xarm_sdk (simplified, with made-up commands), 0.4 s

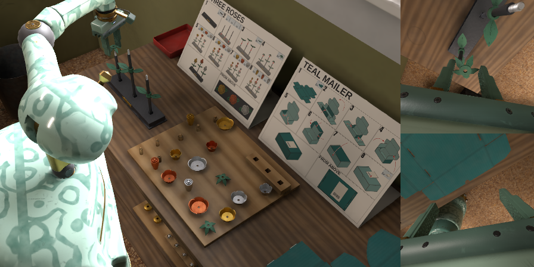R 521 -355 226, 0 0 -100, 0 -100 0, 110. L 257 756 181, 0 0 -100, -77 -63 0, 43. Base. Camera 161 -558 1127, 20 65 -73, 95 -30 -1
right.set_servo_cartesian([521.2, -355.2, 225.7, 180.0, 0.1, 0.0])
right.set_gripper_position(850)
left.set_servo_cartesian([257.2, 756.1, 181.3, -179.8, 0.0, -50.7])
left.set_gripper_position(328)
base.move(0.0, 0.0, 0.0)

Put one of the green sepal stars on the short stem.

right.set_servo_cartesian([521.1, -355.3, 225.7, 180.0, 0.0, 0.0])
left.set_servo_cartesian([258.6, 760.6, 175.1, -180.3, -0.3, -51.2])
left.set_gripper_position(291)
base.move(0.0, 0.1, 0.0)
